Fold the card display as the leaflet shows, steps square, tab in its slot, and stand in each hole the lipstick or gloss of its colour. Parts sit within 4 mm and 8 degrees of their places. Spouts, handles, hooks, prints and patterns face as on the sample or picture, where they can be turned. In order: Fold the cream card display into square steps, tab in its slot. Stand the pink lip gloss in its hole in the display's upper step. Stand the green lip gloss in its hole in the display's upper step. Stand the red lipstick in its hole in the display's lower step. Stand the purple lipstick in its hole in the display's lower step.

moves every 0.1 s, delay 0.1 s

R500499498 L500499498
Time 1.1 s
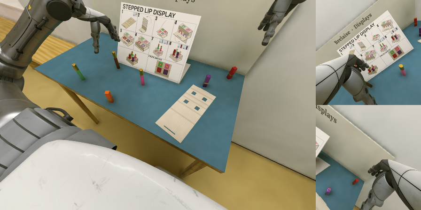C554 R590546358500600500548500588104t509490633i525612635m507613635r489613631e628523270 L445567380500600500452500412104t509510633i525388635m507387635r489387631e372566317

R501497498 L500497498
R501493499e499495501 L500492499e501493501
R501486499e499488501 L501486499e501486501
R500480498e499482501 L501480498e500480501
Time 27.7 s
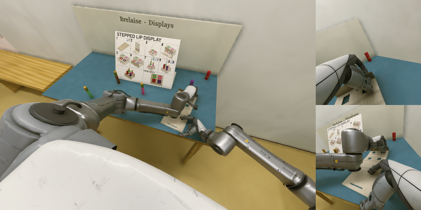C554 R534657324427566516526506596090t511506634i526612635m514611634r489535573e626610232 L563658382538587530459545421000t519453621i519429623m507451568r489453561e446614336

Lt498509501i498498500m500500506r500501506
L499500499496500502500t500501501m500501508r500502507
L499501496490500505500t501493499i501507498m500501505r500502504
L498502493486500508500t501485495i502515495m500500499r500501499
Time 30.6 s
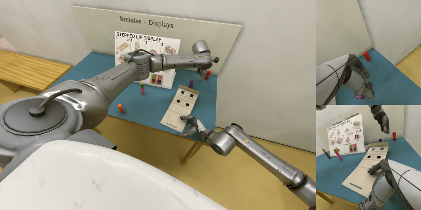C554 R533657324426566515526507596089t511506634i526612635m514610634r489535573e626610232 L574636402507596471455477414005t517465622i518434624m507453580r489456571e478576355

L499500500
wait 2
Lt499503503i500494504m500500504r500501501
Lt497515511i498480511m499495523r500502514
Lt494532513i503465512m498472546r499492540
Lt493537507i504465505m498449547r498452556
Lt495528499i506480500m500443527r499433542
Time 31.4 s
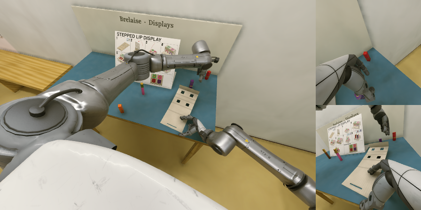C554 R533657324426566515526507596089t511506634i526612635m514610634r489535573e626610232 L574636402507596471455477414036t513481634i517411636m505447608r489459591e478576355

Lt498515497i505490498m502468507r501444516
Lm502483500r501475500
Lr501491498
L499502500
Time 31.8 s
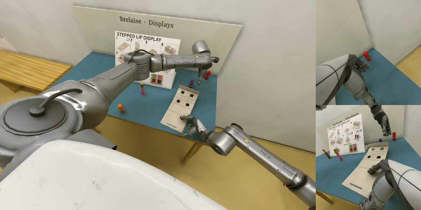C554 R533657324426566515526507596089t511506634i526612635m514610634r489535573e626610232 L574636402507596471455477414102t509510633i524390636m506392636r489391632e478576355

R499509499 L502512498504502501500
R499509499496500500500 L504523495508504501500e504510495
L506529494510505501500
L505529494510504501500
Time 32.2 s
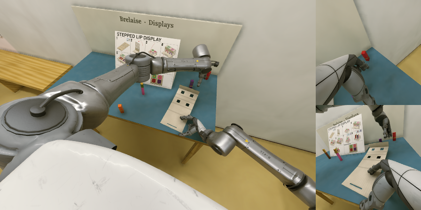C554 R533657324426566516526506596089t511506634i526612635m515610634r489535573e626610232 L575642401505597477452482414104t509510633i525390636m507388636r489387631e478579354

L500528491505503501500
L496525488500503501500
L492512485497503502500
L491499483494502504500
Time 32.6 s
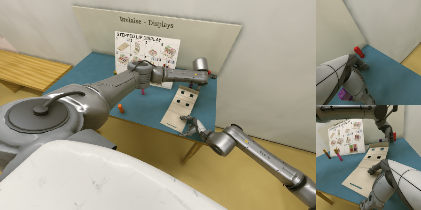C554 R533657324426566516526506596089t511506634i526612635m514610634r489535573e625611231 L575654398502599484448488416104t509510633i525390636m507388636r489387631e479586351

L491490485490501506500
L493486487487500508500
L493484487485500509500
L493484485485500510500
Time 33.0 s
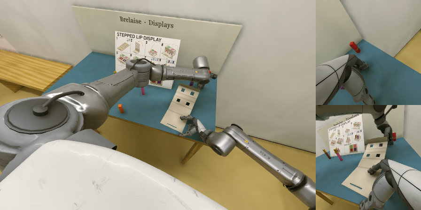C554 R533657324426566516526506596089t511506634i526612635m514610634r489535573e626611231 L572651391494596472448473419104t509510633i525390636m507388636r489387631e478583352

L488481478485500510500e508482504
L482477469486499509500e495483508
L477478463487498508500
L475481460489497507500
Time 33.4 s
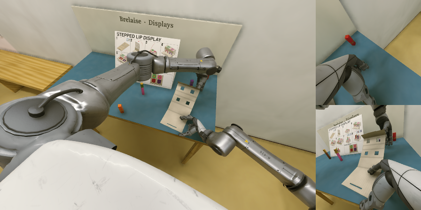C554 R533657324426566516526506596089t511506634i526612635m515610634r489535573e625610231 L565642378481585450455448428104t509510633i525390636m507388636r489387631e477575355

L474486458490496505500
L474491458492496504500
L475498458494497503500
L477502461496498502500
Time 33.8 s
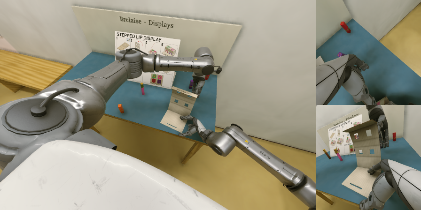C554 R533657324426566516526506596089t511506634i526612635m515610634r489535573e626610231 L556637362479578441462438432104t509510633i525390636m507388636r489387631e468576357

L486502475
L494501491498500501500
hold
hold
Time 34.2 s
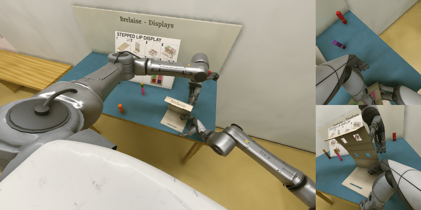C554 R533657324426566516526506596089t511506634i526612635m515610634r489535573e626610232 L550637351479575438464435433104t509510633i525390636m507388636r489387631e461579357

L495508492499500501500t500497501r500501500
L491516485498499501500t501494501i500502500m500504500r500505500
L489516484499499499500t502490501i500505500m500507500r500508500e489509498
L489511486502499498500t502488500i500507499m500510499r500510500
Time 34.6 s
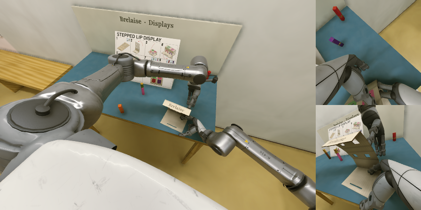C554 R533657324426566516526505596089t511506634i526612635m515610634r489535573e626611231 L547642347478574436466433434099t509508634i525394637m507390636r489391631e458582357

L490508488505500497500t502488500m500510500r500510500
L492505489507500496500t502488501i500502498m500511500r500510500
L493501490509499495500t501493500i500504499m500511500r500505500
L492499491510499494500t501493500i500507500m500505500r500505500
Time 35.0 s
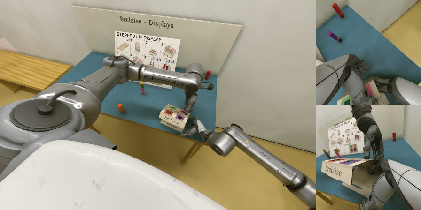C554 R533657324426566516526506596089t511506634i526612635m515610634r489535573e626611232 L544644343482578441463439430081t511498634i525400636m507402635r489402631e454583356

L493499492510500493500t501495500i500504500m500504500r500505500
L493500492511500493500t501496500i500505500
L494501494511500493500i500501500m500501500
L495501495511500494500t500494500i500504500m500502500
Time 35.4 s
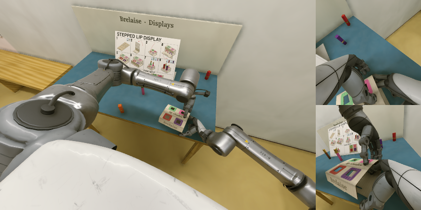C554 R533657324427566516526505596089t511506634i526612635m515610634r489535573e626611231 L542644339491589456458456420064t512489634i524407635m507410635r489409631e445587355

L496502497509500494500t500500501m500500499
L497502498508500495500m500499500
L498501500505500497500m500499500
Lt500502500
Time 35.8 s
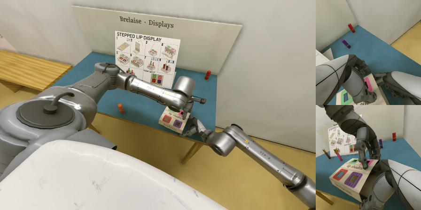C554 R533657324426566516526505596089t511506634i526612635m515610634r489535573e626611231 L541644339498594467455470416061t512487634i524410636m507409635r489409631e442589353

Rt500499500 L499502500t500502500
hold
Lt500502500
hold
Rt500501501 Lt500503499
hold
Rt500501500
Rt500501499
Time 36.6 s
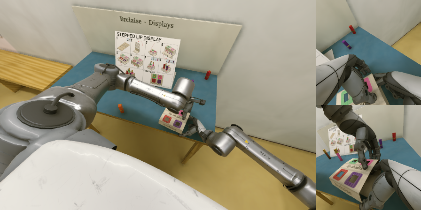C554 R533657324426566516526505596090t511505634i526612635m515610634r489535573e626611231 L541645339498595468455470416063t512489633i524410636m507409635r489409631e442589353

Rt501503499 L498500499t499503500i500498500m500499500r500498500
Rt501504499 L497498497
Rt500499500 L497496496501500499500t499503501
L497497496502500499500m500499500
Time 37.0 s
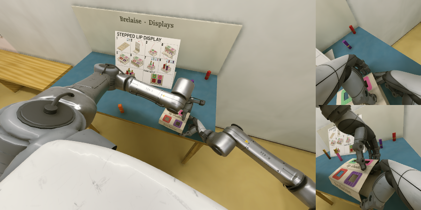C554 R533657324426566516526505596087t512508633i527612635m515610634r489535573e626611231 L540644337499595468455471415067t512492634i524408636m507408635r489407631e441589353

L498499497502500499500t500501501
Lt500499500
hold
R500500500500500500500
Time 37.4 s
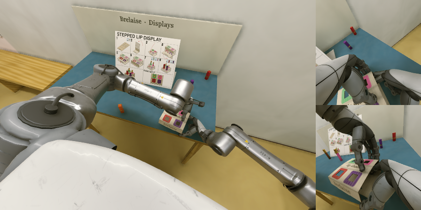C554 R534657324426566516526506596089t511505634i527612635m515610634r489535573e626611231 L540643337500595470455473415067t512491634i524408636m507408635r489407631e441590353

hold
hold
Ri501501500m496500501 Lt500499500
Rm496499501
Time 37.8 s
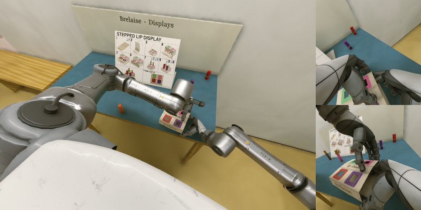C554 R533656324426565517526504596091t511505634i525613635m511612635r489535573e625611230 L540643336500595470455473415067t512492634i524408636m507408635r489407631e441590352

R499502499m495498501 L499500499t500499500
R499504499496500500500i500502499m495497501 L499500499t500498500
R499505499495500499500 L499500498
R499508498494500499500i500504499m495496501 L498501497501500499500
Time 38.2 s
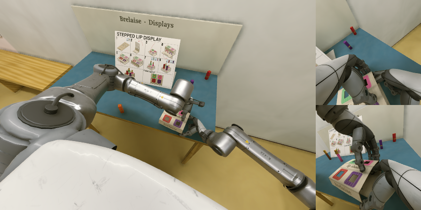C554 R533657324426566517526505596090t511506634i525611635m512613635r489535573e626611231 L539643336499595470455473415066t512491634i524408636m507408635r489407631e441590352

R499509498493500500500i500505498m494495501 L498501497502500499500
R499509498493500500500 L499501498
Ri499500500m492499501
hold
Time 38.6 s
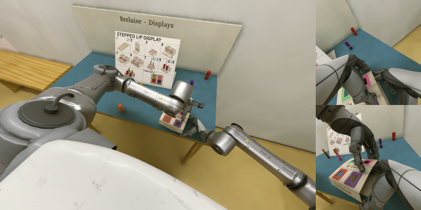C554 R534657324427566515527507596092t511505634i527613634m515614634r489535573e626610232 L539644336500596471455475415065t512489634i524407635m507407635r489407631e441591352

Lt500502500i501501500m500501500
hold
L500500500t500502500m500502501
L501499503t500502500
L503499505t500502500
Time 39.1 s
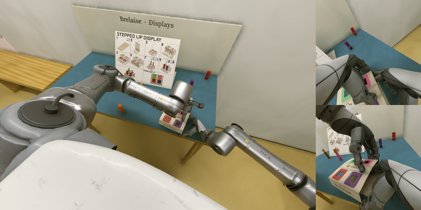C554 R534657324427566516527507596092t511505634i527613635m515614633r489535573e626610232 L539644336500596471455475415065t512489634i525408635m507407635r489407631e441591352

L503500506t500502500
L502501505i499500500m500499499
Lt500499500
Lt500498500
